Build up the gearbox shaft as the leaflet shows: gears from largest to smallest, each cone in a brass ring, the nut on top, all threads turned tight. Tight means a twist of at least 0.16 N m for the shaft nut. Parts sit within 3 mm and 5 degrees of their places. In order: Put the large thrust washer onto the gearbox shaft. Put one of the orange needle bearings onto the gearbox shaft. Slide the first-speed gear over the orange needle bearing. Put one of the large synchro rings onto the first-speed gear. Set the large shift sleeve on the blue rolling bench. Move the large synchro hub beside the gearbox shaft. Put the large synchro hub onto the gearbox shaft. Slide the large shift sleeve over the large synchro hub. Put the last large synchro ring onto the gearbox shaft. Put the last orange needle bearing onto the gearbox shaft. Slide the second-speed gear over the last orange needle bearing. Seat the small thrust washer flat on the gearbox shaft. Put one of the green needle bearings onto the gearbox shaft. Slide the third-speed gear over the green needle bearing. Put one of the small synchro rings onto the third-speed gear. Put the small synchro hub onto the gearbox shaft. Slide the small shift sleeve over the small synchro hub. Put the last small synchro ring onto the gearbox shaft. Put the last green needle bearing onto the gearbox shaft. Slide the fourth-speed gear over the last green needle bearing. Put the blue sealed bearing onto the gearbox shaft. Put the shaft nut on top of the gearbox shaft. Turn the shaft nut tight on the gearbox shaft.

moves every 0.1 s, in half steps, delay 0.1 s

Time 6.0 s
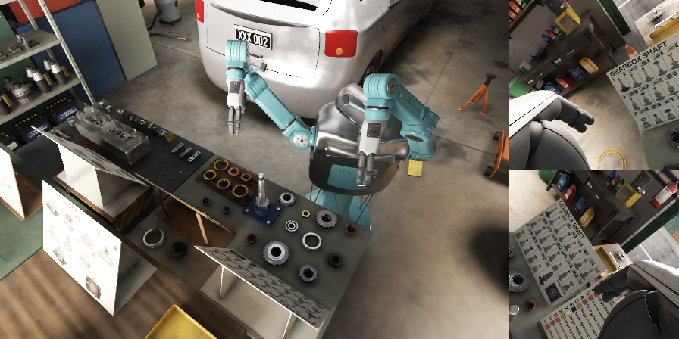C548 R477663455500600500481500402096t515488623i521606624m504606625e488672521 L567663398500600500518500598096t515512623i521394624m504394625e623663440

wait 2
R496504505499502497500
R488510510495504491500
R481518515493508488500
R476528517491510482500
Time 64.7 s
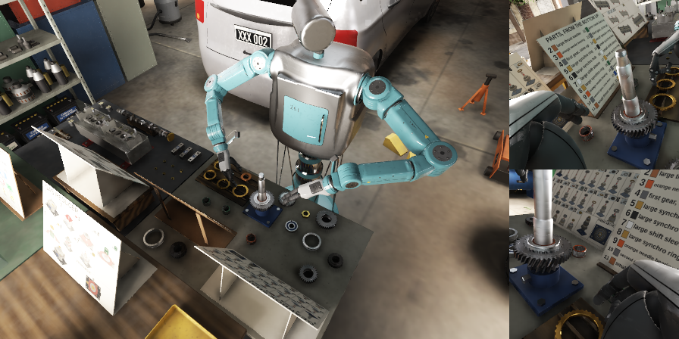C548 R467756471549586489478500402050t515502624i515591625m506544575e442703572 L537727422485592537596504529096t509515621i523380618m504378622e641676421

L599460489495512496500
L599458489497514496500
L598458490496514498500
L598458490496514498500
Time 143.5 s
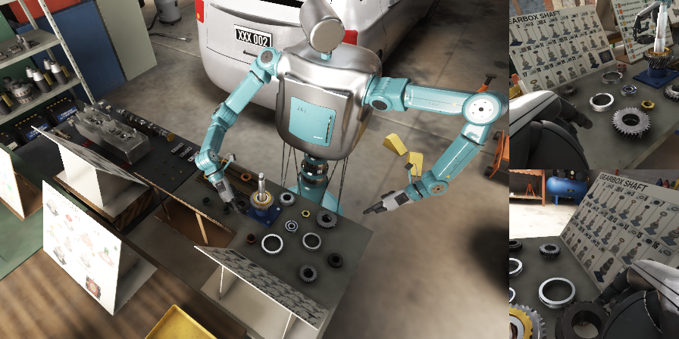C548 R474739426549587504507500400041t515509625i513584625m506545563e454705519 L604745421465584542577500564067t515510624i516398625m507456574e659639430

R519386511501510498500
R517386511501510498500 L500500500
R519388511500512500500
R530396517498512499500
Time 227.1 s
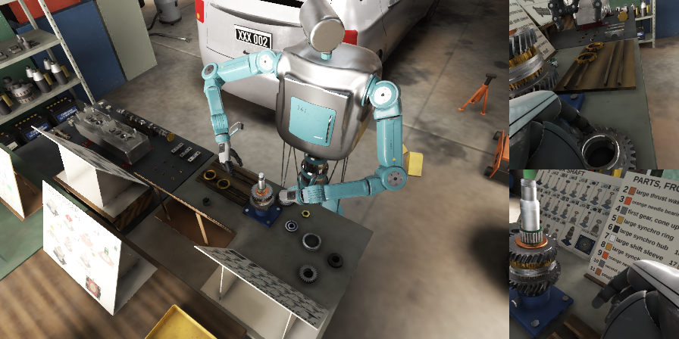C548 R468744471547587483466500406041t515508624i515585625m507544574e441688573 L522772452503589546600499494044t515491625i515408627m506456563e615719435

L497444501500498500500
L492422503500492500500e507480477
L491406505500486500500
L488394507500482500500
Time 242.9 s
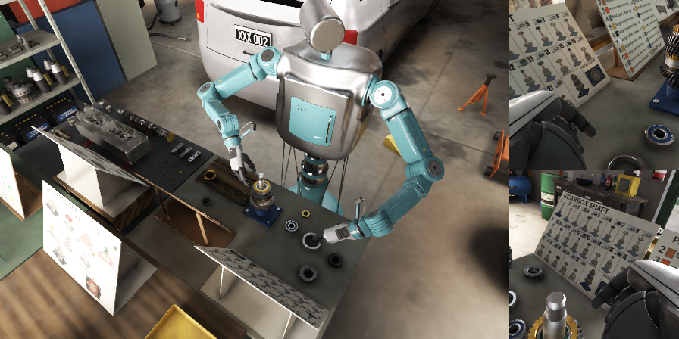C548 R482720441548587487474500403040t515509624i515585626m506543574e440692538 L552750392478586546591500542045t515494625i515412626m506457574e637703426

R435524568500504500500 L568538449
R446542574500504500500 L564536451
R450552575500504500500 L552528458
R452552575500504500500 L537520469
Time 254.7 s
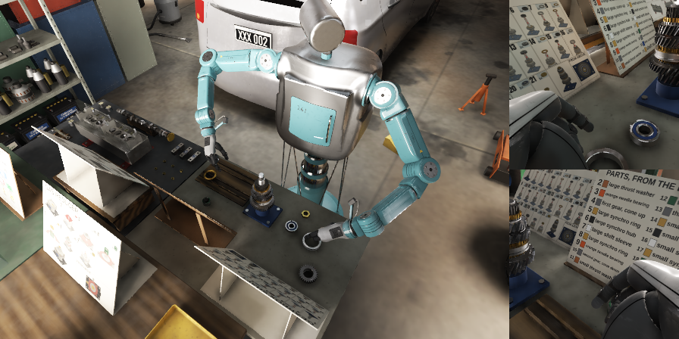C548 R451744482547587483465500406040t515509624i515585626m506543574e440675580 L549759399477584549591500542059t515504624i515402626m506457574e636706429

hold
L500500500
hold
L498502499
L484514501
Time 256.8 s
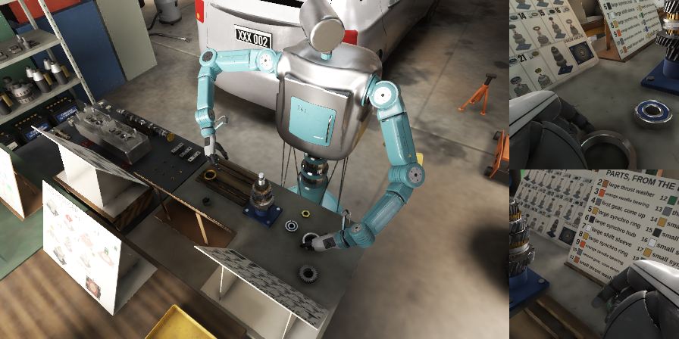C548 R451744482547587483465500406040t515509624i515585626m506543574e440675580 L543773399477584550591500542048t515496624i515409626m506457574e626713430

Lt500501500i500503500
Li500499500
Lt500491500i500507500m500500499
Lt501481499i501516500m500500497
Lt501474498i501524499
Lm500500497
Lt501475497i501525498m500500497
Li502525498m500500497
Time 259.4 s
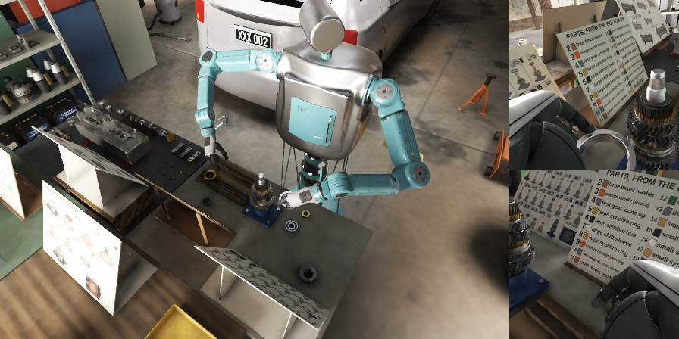C548 R451744482547587483465500406040t515509624i515585626m506543574e440675580 L519725418477584549591500542044t515492624i515411626m506455563e621702420

L440418551
L436428553
L436452553
L439480548
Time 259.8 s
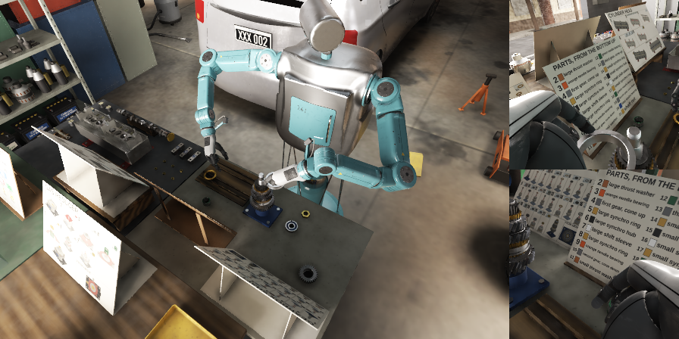C548 R451744482547587483465500406040t515509624i515585626m506543574e440675580 L506708428477584549591500542044t515492624i515411626m506455563e606698416

L449504540
L463516531
L480514517
hold
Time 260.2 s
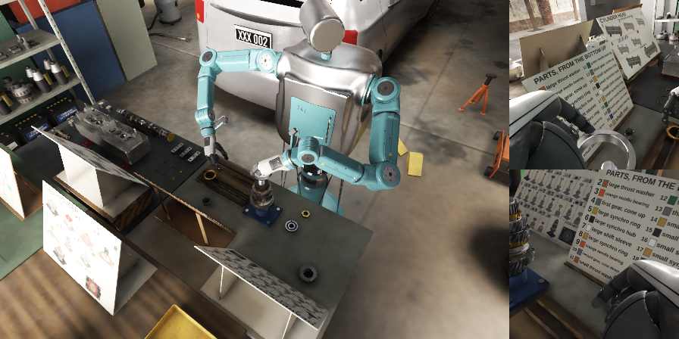C548 R451744482547587483465500406040t515509624i515585626m506543574e440675580 L495707437477584550591500542044t515492624i515411626m506455563e595698417

hold
hold
L503516499
L505534498
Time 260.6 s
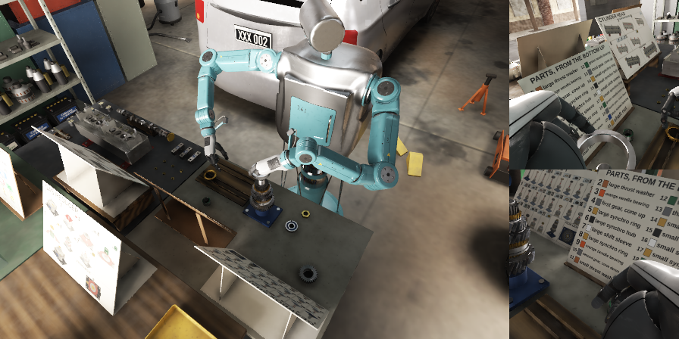C548 R451744482547587483465500406040t515509624i515585626m506543574e440675580 L495708437477584550591500542044t515492624i515411626m506455563e594699418

L504556500
L503564499
L500556500
L500538500
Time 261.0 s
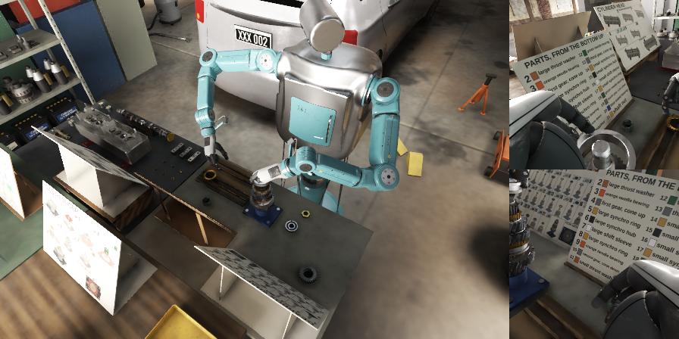C548 R451744482547587483465500406040t515509624i515585626m506543574e440675580 L495720437477584550591500542044t515492624i515411626m506455563e597703420

L500528500
L500524500
L500522500
L500520500
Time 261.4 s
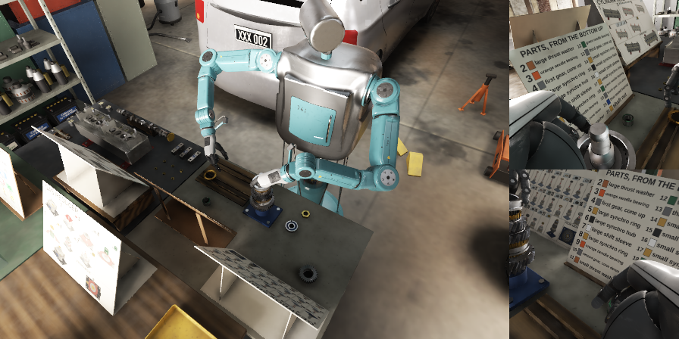C548 R451744482547587483465500406040t515509624i515585626m506543574e440675580 L495726437477584550591500542044t515492624i515411626m506455563e599706422

L501512498
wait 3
Lt501488500i500513500
L500500500t499500500i499500500
Lt500501500i500499500
Lt500501500i500499500
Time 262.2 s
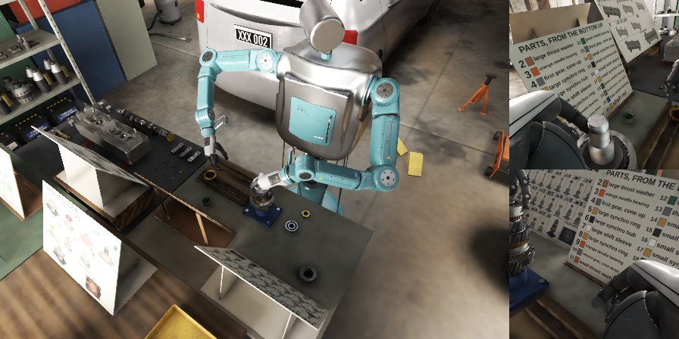C548 R451744482547587483465500406040t515509624i515585626m506543574e440675580 L495728437477584550591500542046t516494625i515410626m506455563e599707423

Lt500501500i500499500
Lt500502500i500498500
Lt500508500i500494500m500501504
Lt500507500m500502507
Li500498500m500502507
Li500502500m500500506
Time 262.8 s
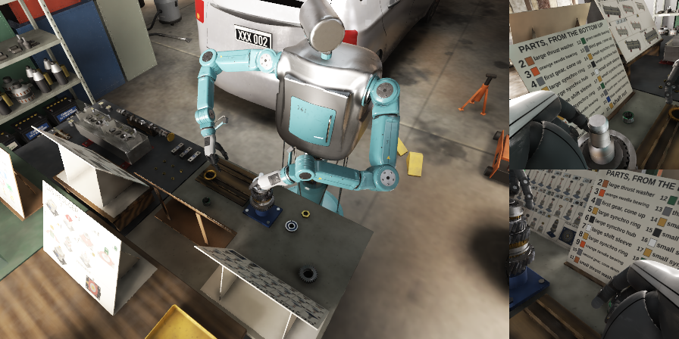C548 R451744482547587483465500406040t515509624i515585626m506543574e440675580 L495728437477584550591500542057t516502625i515403626m506458569e599707423

Li500502500m500499505
hold
Lt500499500
hold
hold
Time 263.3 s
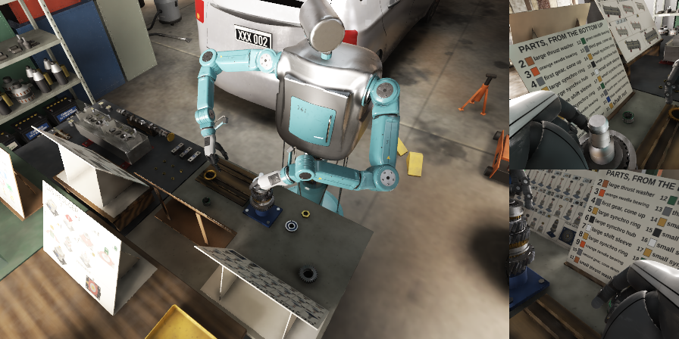C548 R451744482547587483465500406040t515509624i515585626m506543574e440675580 L495728437477584550591500542055t516501625i515405626m506457574e599707423

hold
R488506505500492500500t500499500 L506480487
R477512511500482500500 L514462471e509472478
R463518515502472501500 L525452445
R457520519500468500500 L533460425
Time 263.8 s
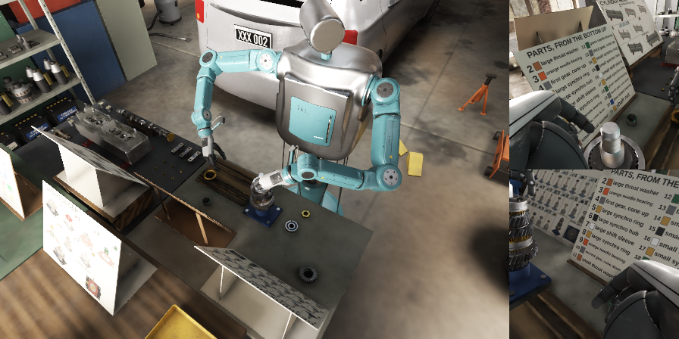C548 R448746484548587487473500404040t515509624i515585626m506543574e440676579 L497723433477584549591500542055t516501625i515405626m506457574e600705421

R454520522500464500500 L539494417497492496500
R454522522500464500500e494530466 L541532417494484495500
R454522522500464500500 L541560422492480494500
R454522522500464500500 L537572425490480493500
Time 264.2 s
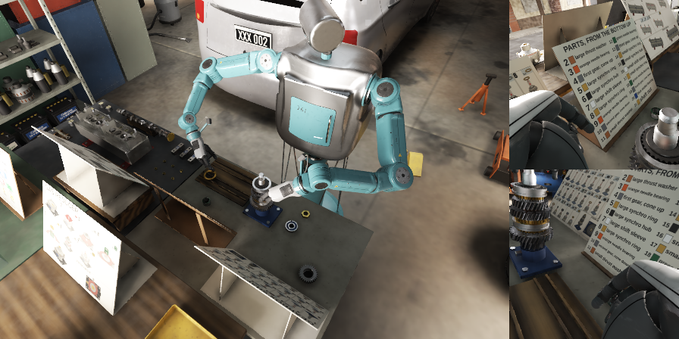C548 R438750489550587499498500400041t515509624i515585626m506543574e440682574 L505724416475586545587499549055t516501625i515405626m506457574e607700417

R454522522500464500500 L535578428489480495500
R455522520500466500500 L534578432489480495500
R463518517501472503500 L530566443491482496500
R474512512502478501500 L521548457493486496500
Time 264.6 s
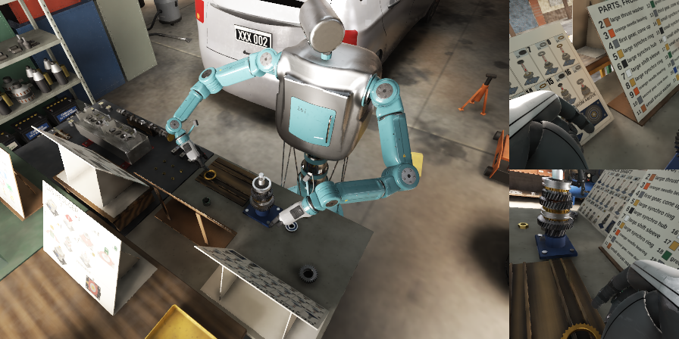C548 R429755493549586511522499403041t515509624i515585626m506543574e439689563 L513740401473589536580500561055t516501625i515405626m506457574e614703420

R488506507502488501500 L511526477
hold
R499502502
hold
hold
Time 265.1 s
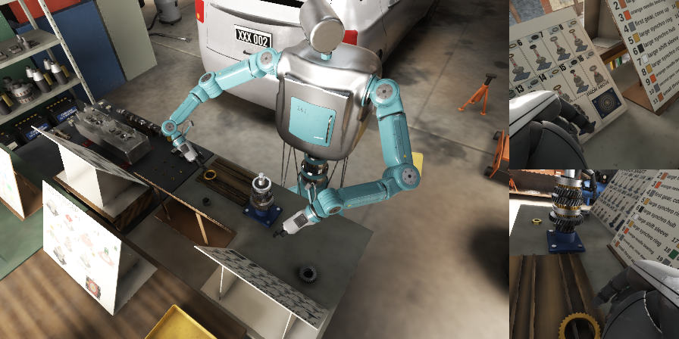C548 R426756495548587515530500404041t515509624i515585626m506543574e439691557 L515744397473591533577500564055t516501625i515405626m506457574e615705421

R511514487
R519528474
R523540471
R518544478
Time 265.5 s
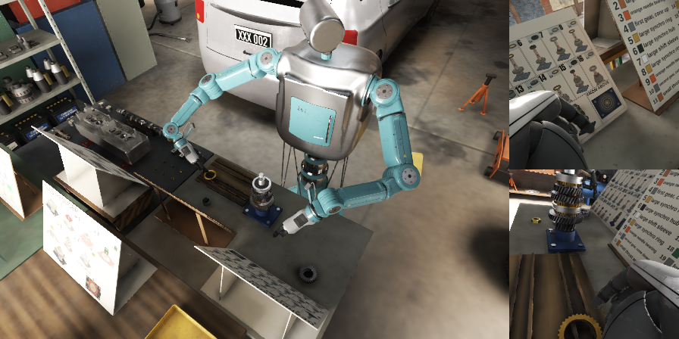C548 R428759492548587515530500405041t515509624i515585626m506543574e439693556 L515744397473591532577500564055t516501625i515405626m506457574e615705421

R512544488
R504538495
R501524498
hold
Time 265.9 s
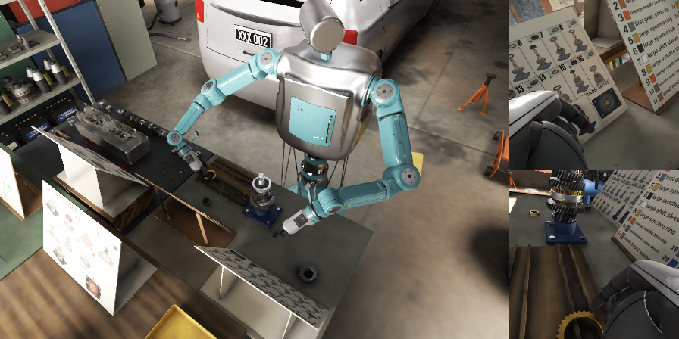C548 R431768489548586515530500404041t515509624i515585626m506543574e442698550 L515744397473591532577500564055t516501625i515405626m506457574e615705421

hold
hold
Rt500504500i500496500
hold
Rt500504500i500496500
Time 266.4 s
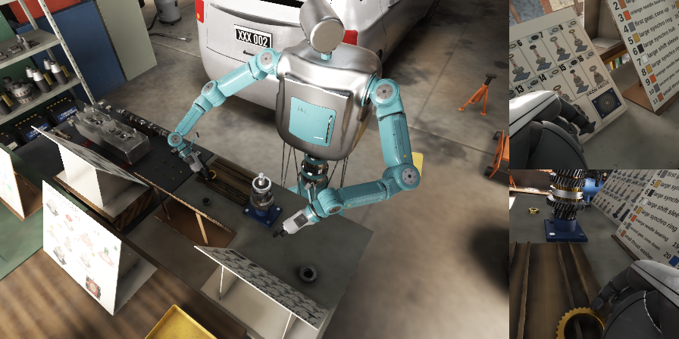C548 R431769489548587515530500404037t515511624i515582626m506543574e442698550 L515744397473591532577500564055t516501625i515405626m506457574e615705421

Rt500504500i500495500
Ri500495500
Rt500504500i500501500
Rt500504500i500502500
Rt500504500
Rt500504500
Rt500504500
Rt499504500
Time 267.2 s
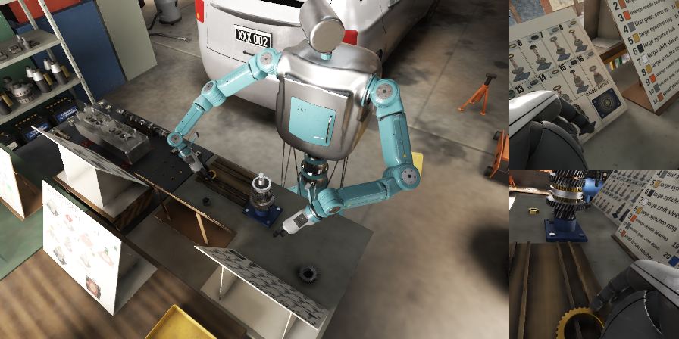C548 R431768489548587515530500404029t516518625i515580626m506543574e442698550 L515744397473591532577500564055t516501625i515405626m506457574e615705421

Rt499501500i500499500
Rt500510498i501489499m500500499
Rt501519495i502479496m500500497
Rt502526493i503475494
Rm500500497
R500500500i502475494m500500497
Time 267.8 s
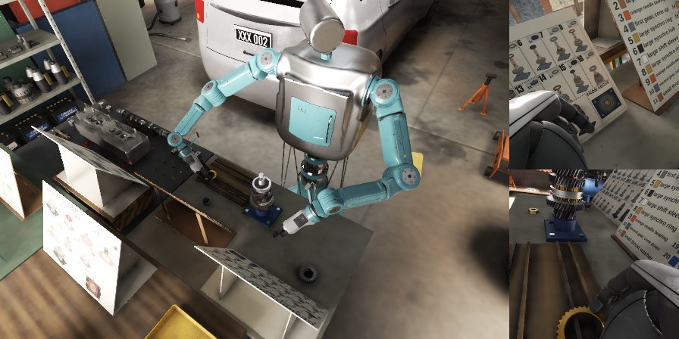C548 R431768489548587515530500404026t516519624i516578626m506543571e442698550 L515744397473591532577500564055t516501625i515405626m506457574e615705421

Rm500500497
Rm500500497
hold
Rm500500497
R500498500
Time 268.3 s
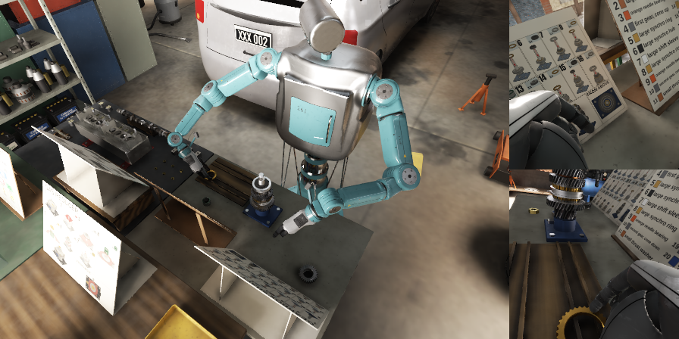C548 R431768489548587515530500404026t516520625i516578625m507544567e442698550 L515744397473591532577500564055t516501625i515405626m506457574e615705421

R500478500m500500497
R502456496
R512442490500502500500
R525434481500504500500m500501499e488464534
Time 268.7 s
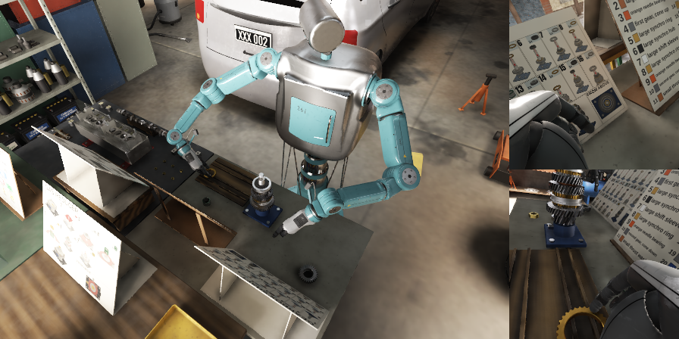C548 R431763489547587515529501404026t516520625i516578625m507544564e441696553 L515744397473591533577500564055t516501625i515405626m506457574e615705421

R541428467498508499500e487462536
R553422455498512499500
R562422450501514498500
R560420449500514500500
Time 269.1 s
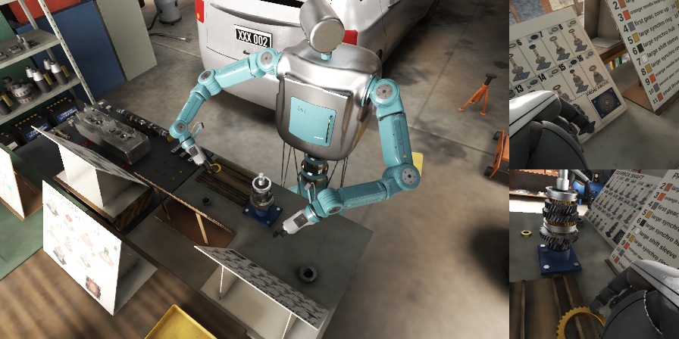C548 R440748481548587512523500403027t516520625i516578625m507544563e438689560 L515744397473591533577500564055t516501625i515405626m506457574e615705421

R562422450498514499500
R563422449498514499500
R566426448499514497500
R568428444501514498500
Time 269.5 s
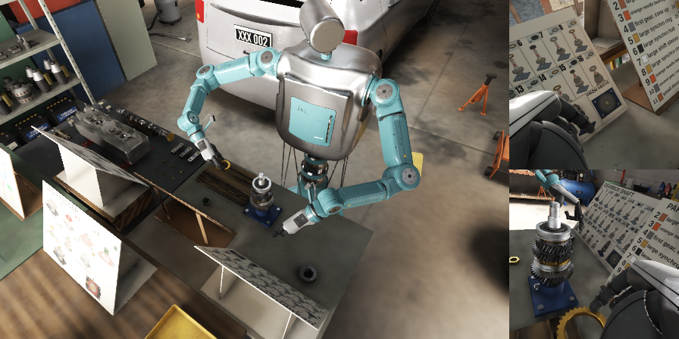C548 R455730469549587506512500401027t516520625i516578625m507545563e436683561 L515744397473591532577500564055t516501625i515405626m506457574e615705421

R570432443501514498500
R571436441498514499500e493490456
R572440440498514499500e494492448
R575444439498514499500e497494438
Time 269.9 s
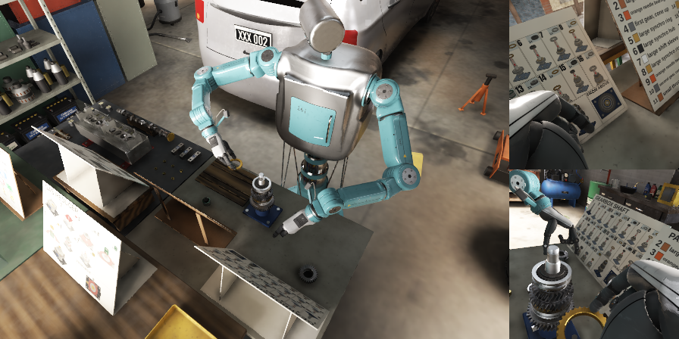C548 R468718459550587502504500400027t516520625i516578625m507544563e435682555 L515744397473591532577500564055t516501625i515405626m506457574e615705421

R576446440500514500500
R575450439501512498500
R568460442501512498500
R560476449498510499500
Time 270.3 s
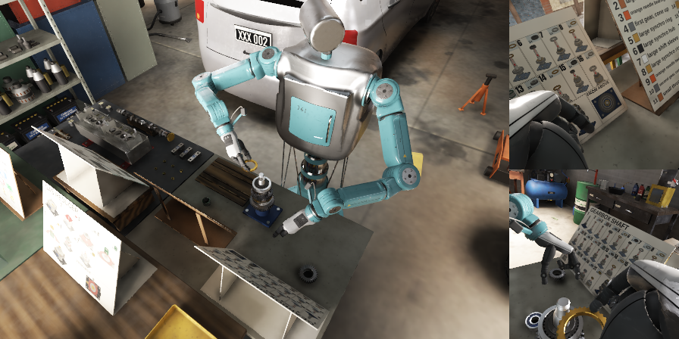C548 R484707446550587498495501400027t516520625i516578625m507545563e435681540 L515744397473591532577500564055t516501625i515405626m506457574e615705421

R548496461
R536512473
R519514485
R507506495
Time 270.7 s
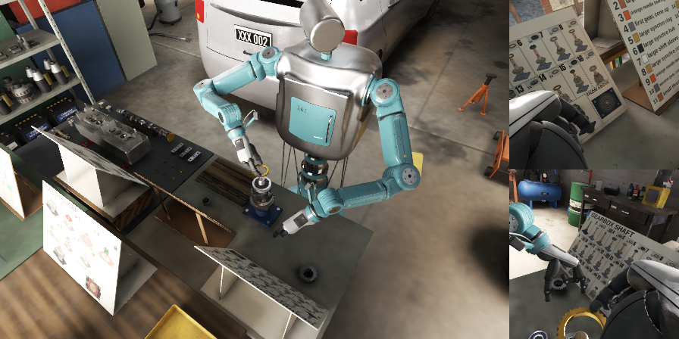C548 R493707439550587496491500400027t516520625i516578625m507545563e438683529 L515744397473591532577500564055t516501625i515405626m506457574e615705421

hold
hold
R499512502
R499528502
R499550502
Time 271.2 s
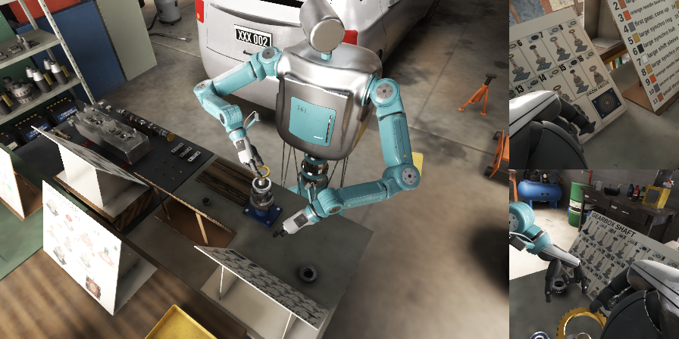C548 R494708438550587495491500400027t516520625i516578625m507545563e439684528 L515744397473591532577500564055t516501625i515405626m506457574e615705421

R500562500
R500556500
R500540500
R500526500
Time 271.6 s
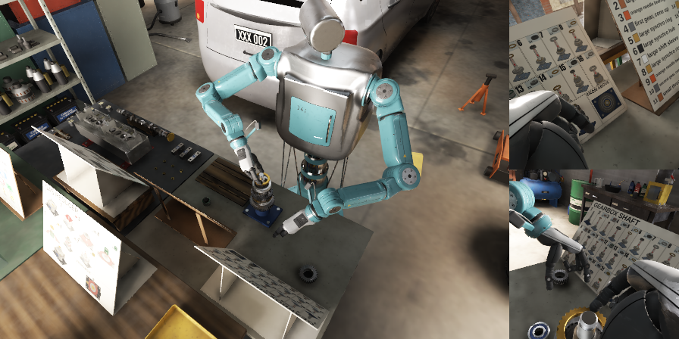C548 R494719438550587496491500400027t516520625i516578625m507545563e440689530 L515744397473591533577500564055t516501625i515405626m506457574e615705421

R500518500
R500510500
hold
hold
